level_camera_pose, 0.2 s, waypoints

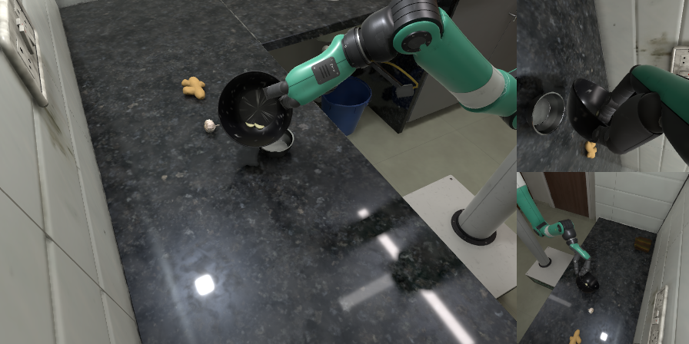R 48 447 574, -35 68 65, -84 8 -54, 0, tips 24 48 153, 32 65 155, 5 68 154. Camera 615, -2 77 63, 100 2 0
R512612393465568565416508446000t500500500i500500500m500500500

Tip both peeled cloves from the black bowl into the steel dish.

R517611403467558574416517449000t509530487i496478490m501489494
